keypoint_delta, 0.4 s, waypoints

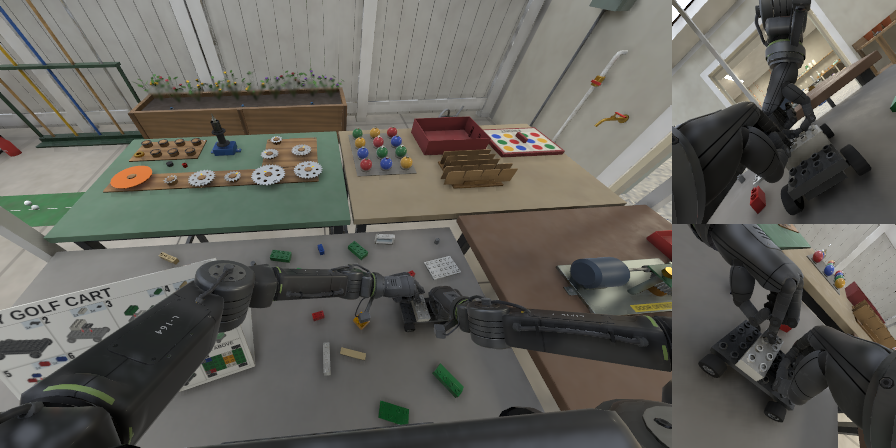R 259 628 245, 0 100 0, -10 0 99, 0, tips 15 33 90, 16 42 92, 6 37 57, -8 35 51, -18 34 46. L 217 616 266, 64 77 -5, -77 64 -5, 0, tips 18 -37 67, 14 -43 105, 5 -37 63, -8 -34 56, -19 -32 50. Base. Head -4 49. Camera 1433, 0 75 66, 100 0 0

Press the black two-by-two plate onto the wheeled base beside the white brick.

R500508500500500500500500500t500502499i501498498m500500500r500500500l500500500 L501504499499500500499500500t501499501i500500499m500500500r500500500l500500501 B500500500
